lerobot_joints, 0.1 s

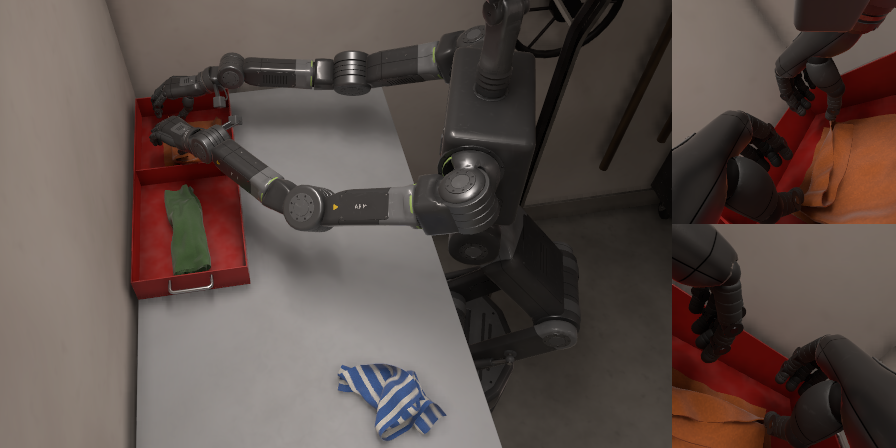R joints 65 8 -32 37 37 -30 -6, 794 -151 68, 44 11 -89, 86 22 46, 32, tips 15 23 124, 21 70 125, 4 70 126, -13 70 121, -28 72 109. L joints 68 -2 -53 39 41 -28 5, 742 -53 68, 40 -22 -89, -77 44 -45, 32, tips 15 -23 124, 21 -70 125, 4 -70 125, -12 -71 122, -27 -72 109. Torso joints 295. Base. Camera 121 1025 1234, 11 -61 -79, -98 -19 0
{"right_j1.pos": 65.3, "right_j2.pos": 8.3, "right_j3.pos": -32.2, "right_j4.pos": 36.6, "right_j5.pos": 37.3, "right_j6.pos": -29.8, "right_j7.pos": -6.1, "right_grip.pos": 33, "right_thumb_x.pos": 15.0, "right_thumb_y.pos": 23.4, "right_thumb_z.pos": 124.4, "right_index_x.pos": 21.0, "right_index_y.pos": 70.0, "right_index_z.pos": 125.4, "right_middle_x.pos": 4.0, "right_middle_y.pos": 69.8, "right_middle_z.pos": 125.5, "right_ring_x.pos": -12.6, "right_ring_y.pos": 70.0, "right_ring_z.pos": 121.4, "right_little_x.pos": -27.9, "right_little_y.pos": 72.0, "right_little_z.pos": 109.1, "left_j1.pos": 67.9, "left_j2.pos": -1.6, "left_j3.pos": -53.3, "left_j4.pos": 39.4, "left_j5.pos": 41.2, "left_j6.pos": -27.8, "left_j7.pos": 5.4, "left_grip.pos": 33, "left_thumb_x.pos": 15.2, "left_thumb_y.pos": -23.4, "left_thumb_z.pos": 124.2, "left_index_x.pos": 20.9, "left_index_y.pos": -70.0, "left_index_z.pos": 125.5, "left_middle_x.pos": 4.2, "left_middle_y.pos": -70.2, "left_middle_z.pos": 125.0, "left_ring_x.pos": -12.3, "left_ring_y.pos": -70.7, "left_ring_z.pos": 121.8, "left_little_x.pos": -27.3, "left_little_y.pos": -72.1, "left_little_z.pos": 108.9, "t1.pos": 295.1, "forward.pos": 0.0, "left.pos": 0.0, "turn_left.pos": 0.0}

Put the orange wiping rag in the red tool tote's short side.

{"right_j1.pos": 65.2, "right_j2.pos": 8.6, "right_j3.pos": -32.1, "right_j4.pos": 37.5, "right_j5.pos": 36.9, "right_j6.pos": -30.5, "right_j7.pos": -5.5, "right_grip.pos": 33, "right_thumb_x.pos": 14.9, "right_thumb_y.pos": 23.6, "right_thumb_z.pos": 124.8, "right_index_x.pos": 21.1, "right_index_y.pos": 70.2, "right_index_z.pos": 125.8, "right_middle_x.pos": 4.1, "right_middle_y.pos": 69.7, "right_middle_z.pos": 125.6, "right_ring_x.pos": -13.0, "right_ring_y.pos": 70.3, "right_ring_z.pos": 121.3, "right_little_x.pos": -27.9, "right_little_y.pos": 72.0, "right_little_z.pos": 109.1, "left_j1.pos": 67.9, "left_j2.pos": -1.2, "left_j3.pos": -53.2, "left_j4.pos": 40.5, "left_j5.pos": 40.7, "left_j6.pos": -28.6, "left_j7.pos": 6.1, "left_grip.pos": 33, "left_thumb_x.pos": 15.2, "left_thumb_y.pos": -23.5, "left_thumb_z.pos": 124.3, "left_index_x.pos": 21.0, "left_index_y.pos": -69.9, "left_index_z.pos": 125.5, "left_middle_x.pos": 3.8, "left_middle_y.pos": -70.7, "left_middle_z.pos": 125.1, "left_ring_x.pos": -12.3, "left_ring_y.pos": -70.8, "left_ring_z.pos": 121.8, "left_little_x.pos": -27.8, "left_little_y.pos": -72.0, "left_little_z.pos": 109.4, "t1.pos": 295.1, "forward.pos": 0.1, "left.pos": -0.1, "turn_left.pos": 0.0}
